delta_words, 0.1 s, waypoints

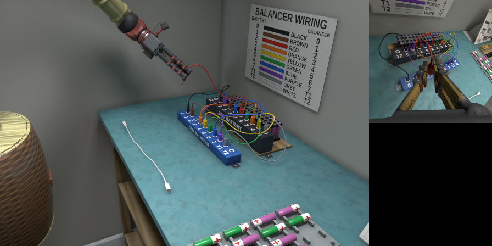R 0 358 1117, 76 60 -27, -3 -38 -92, 11. Base. Camera 576, 0 45 89, 100 0 0

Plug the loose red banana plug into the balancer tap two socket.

R right 20 down 10 near 10 tipaway 6 ccw 9 tipright 8 close 10 B500500500
